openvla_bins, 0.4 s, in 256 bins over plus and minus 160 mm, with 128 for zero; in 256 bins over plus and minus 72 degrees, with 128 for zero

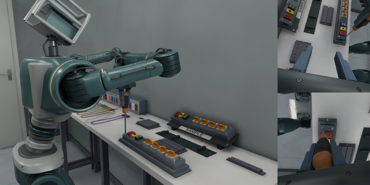R -65 49 1037, 1 98 18, 63 -15 76, 29. L -54 -64 1240, 38 83 -40, -83 11 -55, 50. Base. Camera 1288, -1 -98 -18

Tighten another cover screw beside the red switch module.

128 128 127 129 212 143 0 128 128 128 128 128 128 117 128 128 128
